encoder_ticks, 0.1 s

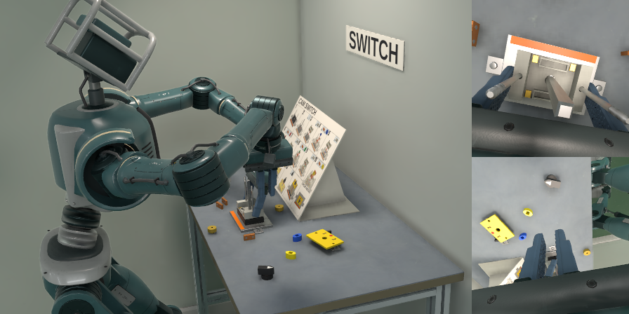R joints 118 64 -102 118 -67 88 -37, 382 -236 1023, 0 17 -98, -100 0 0, 14. L joints 94 19 -111 85 115 -80 60, 420 63 845, -34 0 -94, -1 100 0, 88. Torso joints 347. Base. Camera 29 -1456 1586, 21 91 -35, 97 -25 -7
3392,2777,886,3386,1283,3050,1632,14,3123,2261,781,3011,3355,1138,2732,88,347,0,0,2048

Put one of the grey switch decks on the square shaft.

3392,2777,886,3386,1283,3050,1632,14,3120,2260,780,3010,3352,1140,2732,78,347,0,0,2048
